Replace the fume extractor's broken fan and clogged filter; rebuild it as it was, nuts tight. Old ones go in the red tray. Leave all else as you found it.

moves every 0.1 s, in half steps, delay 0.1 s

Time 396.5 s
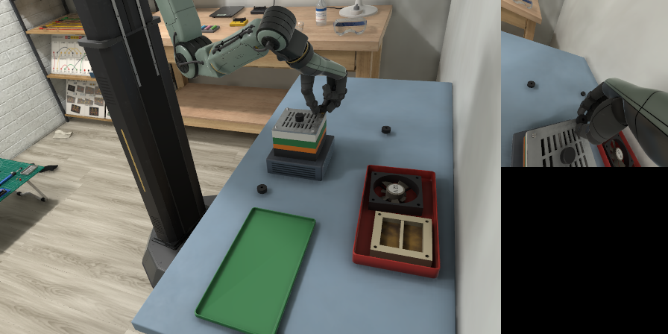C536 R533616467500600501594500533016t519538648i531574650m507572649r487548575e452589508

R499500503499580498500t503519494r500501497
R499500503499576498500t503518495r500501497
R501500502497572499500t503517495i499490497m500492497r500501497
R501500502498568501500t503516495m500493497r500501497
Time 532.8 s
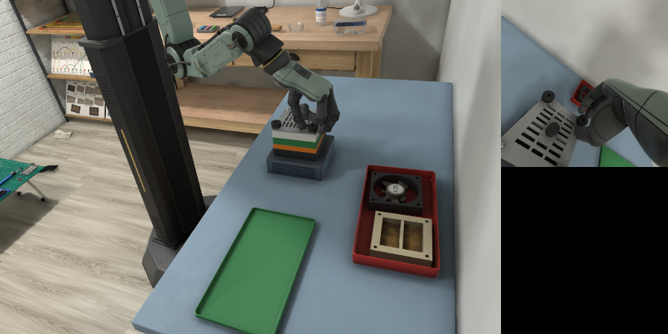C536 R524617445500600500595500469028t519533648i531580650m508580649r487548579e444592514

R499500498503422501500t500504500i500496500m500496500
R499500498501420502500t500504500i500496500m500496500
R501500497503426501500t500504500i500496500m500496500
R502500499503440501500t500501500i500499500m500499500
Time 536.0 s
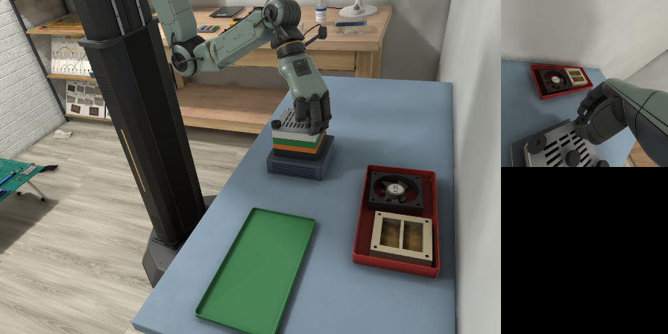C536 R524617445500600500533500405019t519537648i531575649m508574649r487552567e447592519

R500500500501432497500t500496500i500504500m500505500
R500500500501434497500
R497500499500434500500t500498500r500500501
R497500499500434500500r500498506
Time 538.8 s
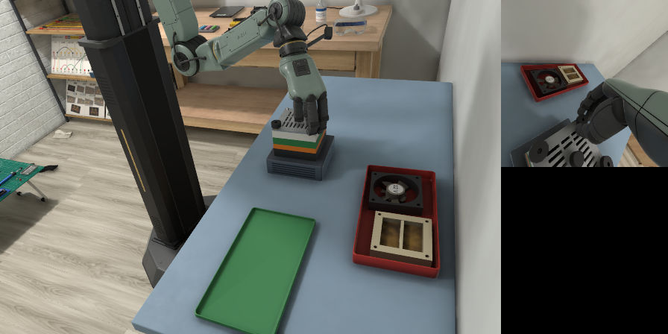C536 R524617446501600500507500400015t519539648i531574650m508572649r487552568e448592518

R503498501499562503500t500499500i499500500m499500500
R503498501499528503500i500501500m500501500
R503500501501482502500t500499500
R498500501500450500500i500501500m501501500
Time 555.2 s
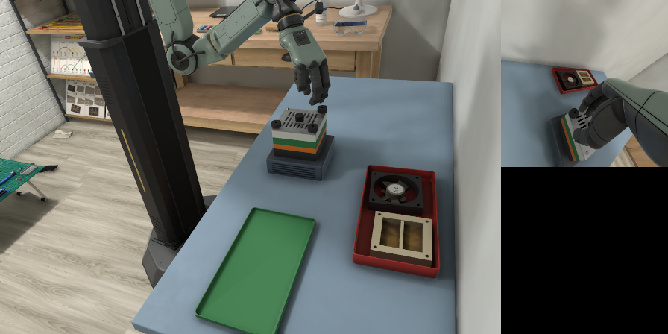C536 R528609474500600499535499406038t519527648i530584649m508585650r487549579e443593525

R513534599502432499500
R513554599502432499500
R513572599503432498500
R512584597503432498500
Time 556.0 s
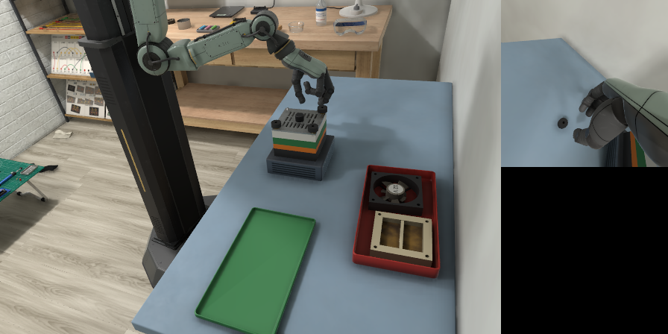C536 R533636514499600499597500475038t519527648i530584649m508585650r487549579e419593531

R501524518502488499500
R501510506
hold
R500502500502500499500
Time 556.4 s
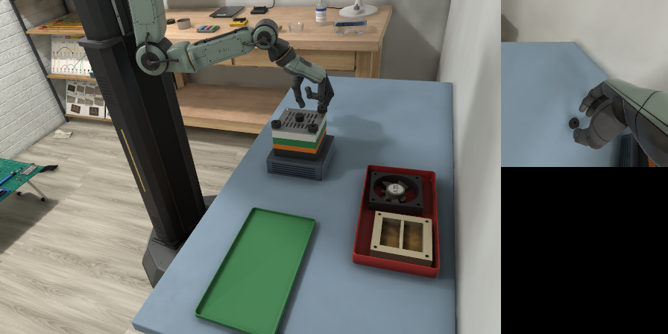C536 R534640518500600500599500483038t519527648i530584649m508585650r487549579e418592530

hold
hold
hold
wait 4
R503518501
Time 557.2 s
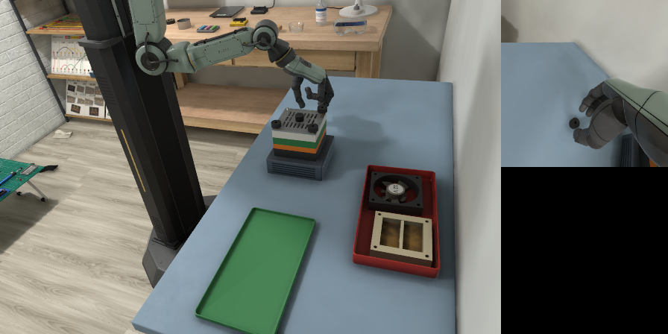C536 R534641518500600500599500483038t519527648i530584649m508585650r487549579e418592531

R506536503
R505538504498500501500
R501528502
R500518500
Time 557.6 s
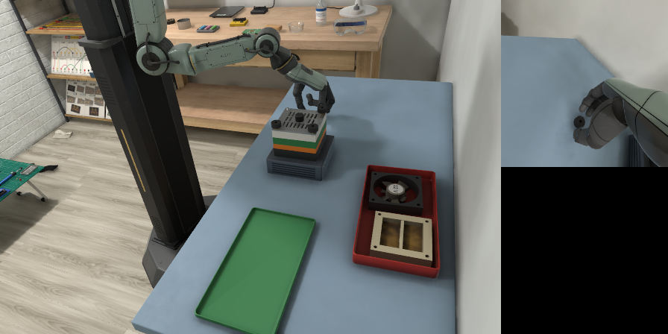C536 R534647518499600500599501483038t519527648i530584649m508585650r487549579e419592530

R500510500t500501500m500498499
Rt500505500i500496500m500494499
Rt500508500i500493500m500491500
R500500500t500510500i500490500m500490500
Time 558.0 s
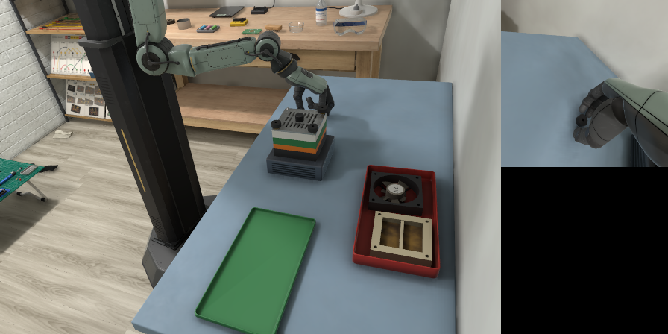C536 R534649518500600500599500483032t519530648i530582650m508581649r487549579e419592530

Rt500504499i500499500m500499499
Rt502518495i499493498m500493497r500500498
Rt504532488i498485495m499485494r500500496
Rt505539482i497479492m499479491
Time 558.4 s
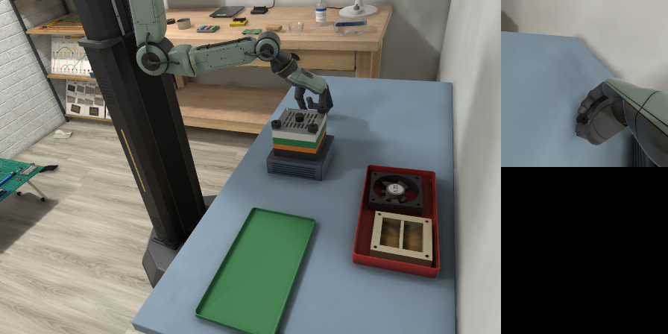C536 R534649518500600500599500483017t520540647i530576649m508576649r487549578e419592530

Rr500500497
Rt504536483i497479492r500500497
R500498500t503533486i498480493m500482492r500500497
R500490500t503530488i498482494m500483493r500501497
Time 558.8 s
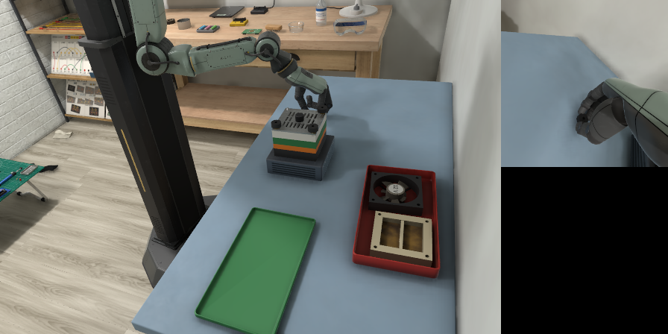C536 R534649518500600500599500483014t520541647i530576649m507574649r487549573e419592530

R500478500t502527489i498484495m500485494r500501497
R498458497500498500500t503523491i498488496m499488495r500501497
R495438491500496500500t504520493i498490497m499489495r500501497
R487424473500492500500t504517494i498491497
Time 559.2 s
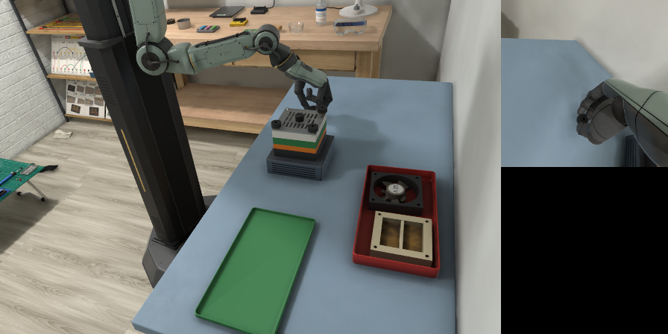C536 R534642518500600500599500484014t518541647i531574649m508575650r487550570e418592530

R479416455500486500500t504515495i498492497m500490495r500501498
R469422442501480502500m500491496
R466430432501476502500t503518494i498491497m500491496
R464436429501476502500t504523492i498489496m500489495
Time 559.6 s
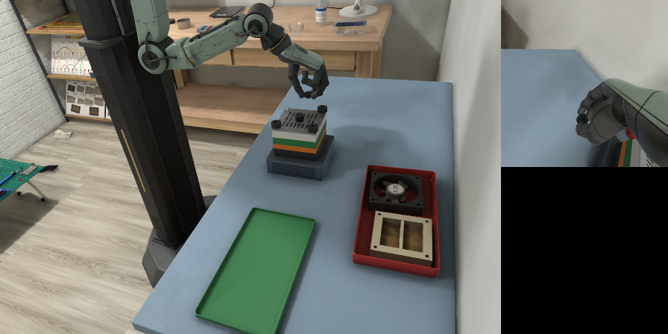C536 R529625508501600500600499496015t519540647i531574649m507574649r487551567e420593533

R463442427499476503500t504525491i498488496m500487495
R462448422499476503500i498487496
R460456419499474503500
R457466416499472503500i497488496
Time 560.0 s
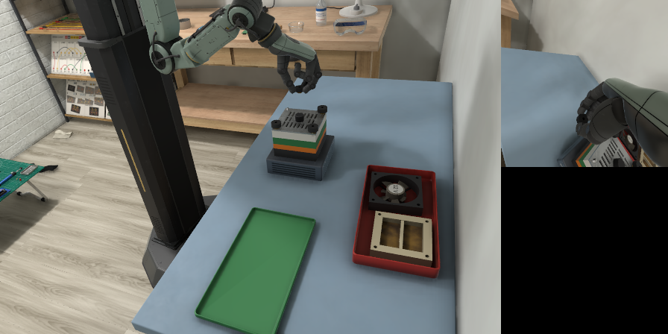C536 R520613491501600500599499515015t519540647i531574649m508574649r487551567e429593531

R460478422499474503500t504523492i497489496m499488495
R469492437501480502500t504521492m499489495
R479502459501486502500t504521493i498490497
R491506480t504520493m500490496
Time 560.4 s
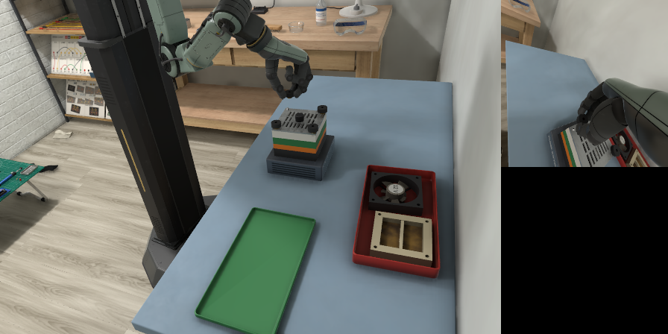C536 R513609476501600500595499532015t519540647i530574649m507574649r487551567e438593522

R497506495
hold
R500500500
hold
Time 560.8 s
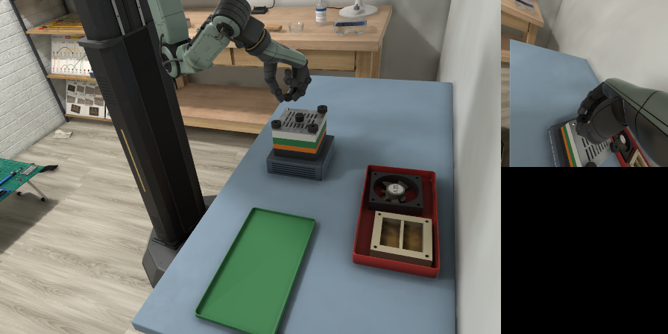C536 R512610475500600500594500534015t520540648i530575649m507574649r487551567e439593520

hold
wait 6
Rt502519494i498489496
hold
hold
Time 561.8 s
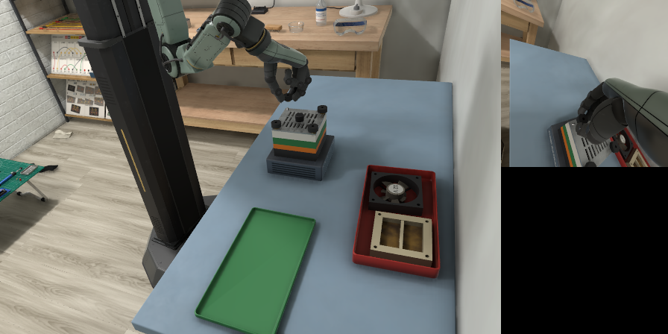C536 R512610475500600500594500533015t519540648i530574649m507574649r487551567e439593520

R498502501
R498508504
R498518504
R498528504
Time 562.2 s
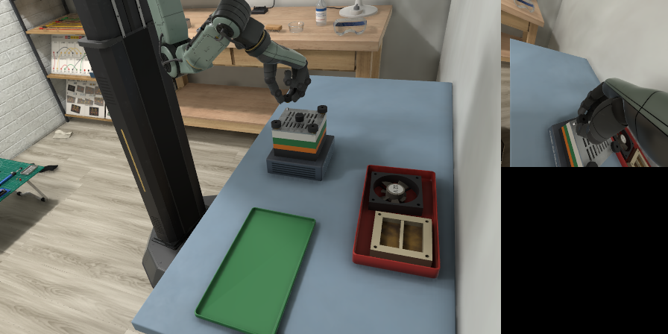C536 R512611475500600500594500533015t519539648i530574649m507574649r487551567e439593521

R498524501
R500516500498500501500
R500510500
R500506500500504500500
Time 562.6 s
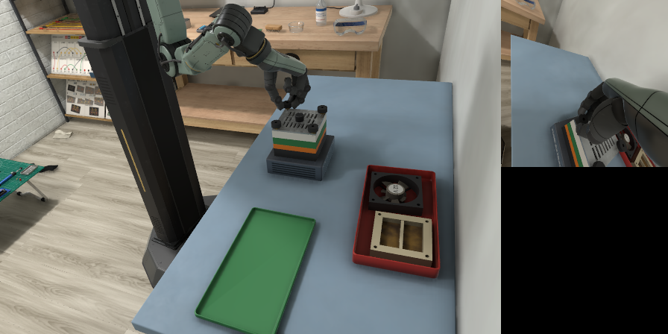C536 R511616476500600500594500534015t519539648i530574649m507574649r487551567e437593523

R500502500500522500500
R498502501500542500500
R498502501500560500500t504520493
R498502501500572500500
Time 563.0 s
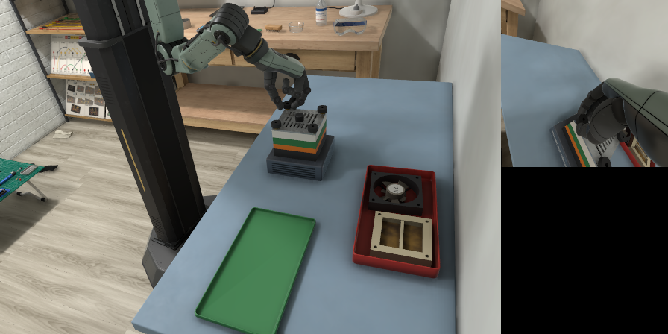C536 R511616476500600500599500512015t518540648i530574649m507574649r487551567e434593527

R498502501498572501500
R498502501498566501500
R498502501499564498500
R498502501499562498500
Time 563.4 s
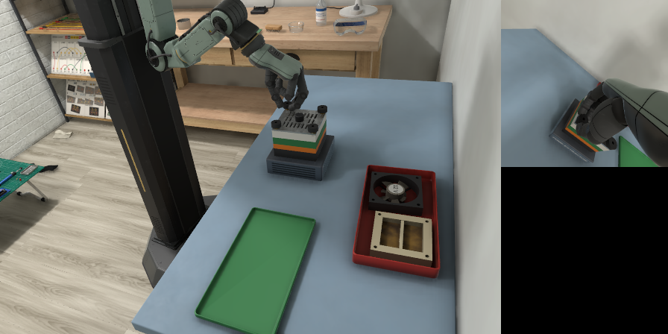C536 R511616476499600500592501461015t519540648i530574649m507574649r487551567e425593536

R501502502500560500500t504521493
R501502502500560500500
R501502502498560501500
R501502502498562501500
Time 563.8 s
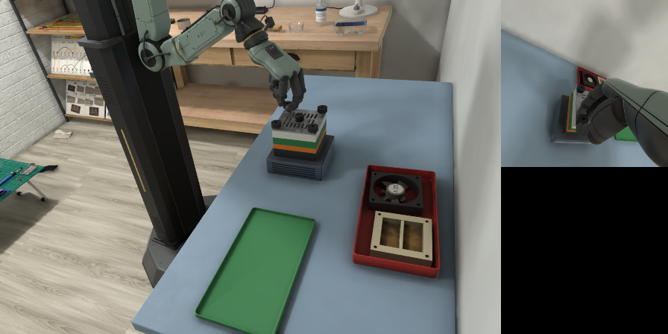C536 R511616476500600500565500424015t519540648i530574649m507574649r487551567e420592537

R501502502500566500500
R501502502501566502500
R500502500501558502500
R500502500501548502500
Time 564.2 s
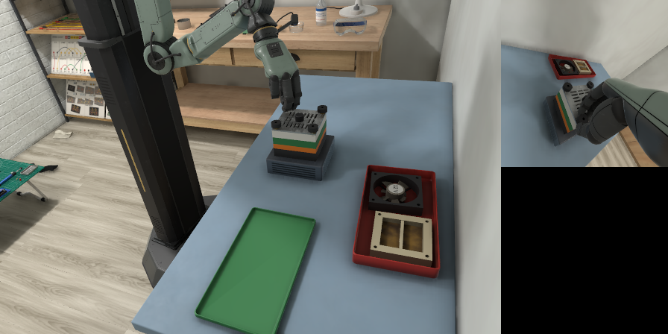C536 R512616477500600500523500403015t519540648i530574649m507574649r487551567e425593531

R500502500501528502500
hold
hold
R500500500500480500500t503516495i499491497m500492497
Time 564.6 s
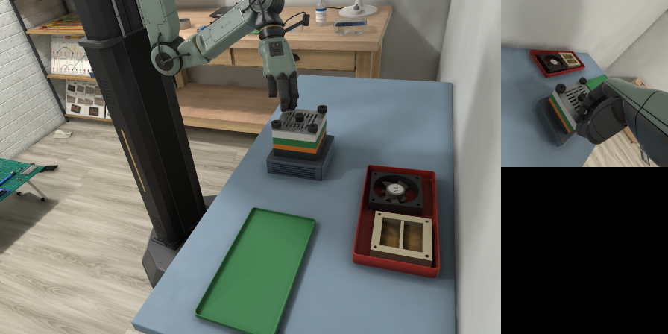C536 R512616477500600500505500400015t519540648i530574649m507573649r487551567e430593529

R501498497500460500500t501505499i500497499m500497499
R501498497500444500500t499500500i500501500m500501500
R501498497502434499500t499500500
R500498500502434499500t500500499i500501500m500501500
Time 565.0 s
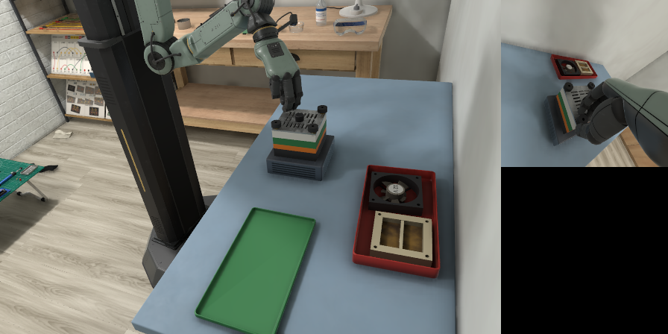C536 R512616476499600500537501407018t519537648i531575649m507574649r487551567e425593531

R500500500499436498500i500501500m500501500
R500500500499438498500t501509498i500498500m501497499r500497512
R499498498499440498500t502523493i499491497m501490496r500498509
R499498498499440498500t504536486i498483495m500483493r500500503
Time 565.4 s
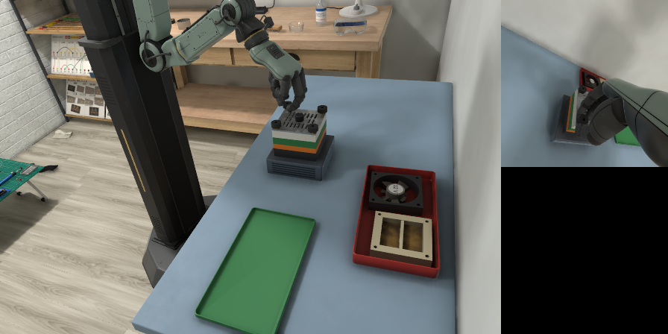C536 R512616476499600500577501436017t520539648i531576649m508575649r487549574e421592536

R501498497501446497500t504539482i497481493m499482491r500500497
R503498498502458499500t503536484i497483494m499483492r500500497
R503498498500494500500t501532486i497485494m500486493r500501497
R503498501500530500500t500529489i498487496m500488495r500501497
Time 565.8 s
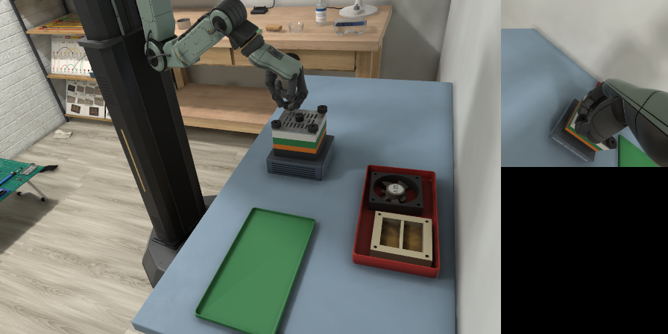C536 R511616476500600500594500465013t522541648i531574649m507572648r487549573e424593536

R503498501500550500500t499525491i498489497m500490496r500501497
R503500501500558500500t499521492i498491497m500492496r500501497
R503500501500562500500t499518494i498493498m500493497
R502500499500564500500t499514496i499494498m500494498r500501498
